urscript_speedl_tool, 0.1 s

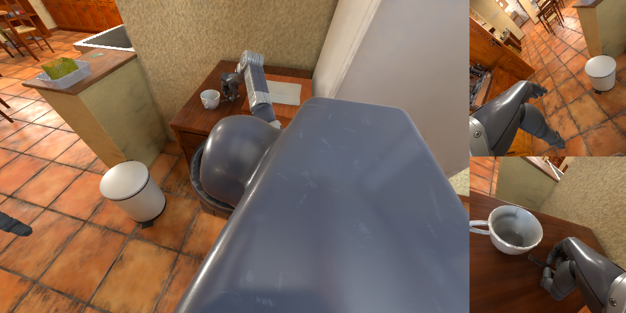R -25 463 748, -2 100 3, -61 -3 80, 0, tips 17 35 106, 19 55 108, 7 44 64, -9 40 57, -21 41 52. L -390 284 104, 0 100 0, 96 0 -27, 96, tips 15 12 123, 21 -106 124, 4 -106 125, -13 -107 122, -28 -104 102. Camera 470, 0 76 64, 100 0 0

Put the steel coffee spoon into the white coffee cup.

speedl(in_tool([-0.027, -0.001, -0.115, 0.00, 0.00, 0.00]), a=5) # right
rq_move(255) # right
set_thumb([0.000, 0.000, 0.000]) # right
set_index([0.000, 0.000, 0.000]) # right
set_middle([0.000, 0.000, 0.000]) # right
set_ring([0.000, 0.000, 0.000]) # right
set_little([0.000, 0.000, 0.000]) # right
speedl(in_tool([0.000, 0.000, 0.000, 0.00, 0.00, 0.00]), a=5) # left
rq_move(0) # left
set_thumb([0.000, 0.000, 0.000]) # left
set_index([0.000, 0.000, 0.000]) # left
set_middle([0.000, 0.000, 0.000]) # left
set_ring([0.000, 0.000, 0.000]) # left
set_little([0.000, 0.000, 0.000]) # left
